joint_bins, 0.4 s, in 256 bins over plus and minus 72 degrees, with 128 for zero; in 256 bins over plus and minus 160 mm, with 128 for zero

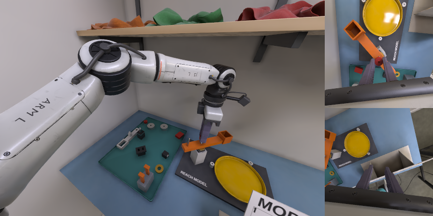R joints 142 64 -108 115 -57 108 -87, 334 -299 323, 0 0 -100, -65 -76 1, 40. L joints 114 -3 -116 61 -56 80 150, 518 -31 178, 0 0 -100, -100 -7 0, 26. Torso joints 339. Base. Camera 155 28 530, 80 27 -54, 32 -95 0

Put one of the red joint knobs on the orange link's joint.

128 128 128 128 128 128 128 80 128 128 128 128 128 128 129 0 128 128 128 128
